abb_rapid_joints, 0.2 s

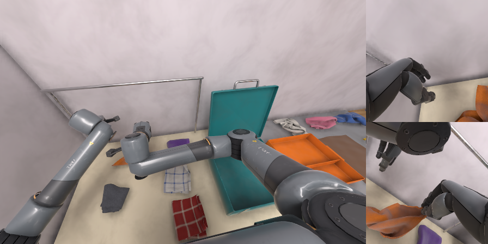R joints 58 21 -77 109 4 -96 92, 517 109 222, 31 0 -95, 95 1 31, 0, tips 17 37 124, 24 51 125, 6 51 126, -13 48 121. L joints 17 41 -21 113 10 -86 58, 598 299 206, 10 4 -99, -90 -43 -11, 36, tips 17 -20 124, 26 -73 125, 6 -73 125, -15 -74 121. Torso joints 724. Base. Head -10 45. Camera 130 -14 681, 70 -12 -71, -17 -98 0
T_ROB_R: MoveAbsJ [57.5,20.8,-77.4,109.1,3.9,-95.6,92.2], vmax, fine, tool0;
T_ROB_R: g_MoveTo 0.0;
T_ROB_R: Set_thumb [16.6,37.4,124.4];
T_ROB_R: Set_index [23.8,50.8,125.0];
T_ROB_R: Set_middle [5.6,50.7,126.2];
T_ROB_R: Set_ring [-12.6,47.6,121.1];
T_ROB_L: MoveAbsJ [17.4,41.1,-20.9,113.2,10.0,-86.4,58.0], vmax, fine, tool0;
T_ROB_L: g_MoveTo 36.2;
T_ROB_L: Set_thumb [16.7,-20.4,123.8];
T_ROB_L: Set_index [25.9,-72.9,124.6];
T_ROB_L: Set_middle [5.6,-73.3,124.6];
T_ROB_L: Set_ring [-15.0,-73.6,120.9];
Set_torso [724.2];
Set_base [0.0,0.0,0.0];
Set_head [-9.9,45.1];

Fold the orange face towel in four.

T_ROB_R: MoveAbsJ [58.0,21.8,-73.6,111.9,7.6,-98.0,89.2], vmax, fine, tool0;
T_ROB_R: Set_thumb [18.7,59.2,116.4];
T_ROB_R: Set_index [22.9,38.9,120.2];
T_ROB_R: Set_middle [5.6,42.2,121.5];
T_ROB_R: Set_ring [-13.1,47.9,121.0];
T_ROB_L: g_MoveTo 36.1;
T_ROB_L: Set_thumb [16.5,-19.9,123.8];
T_ROB_L: Set_index [26.0,-72.9,124.6];
T_ROB_L: Set_middle [5.6,-73.3,124.7];
T_ROB_L: Set_ring [-15.1,-74.3,120.9];
Set_base [-0.1,0.0,0.0];
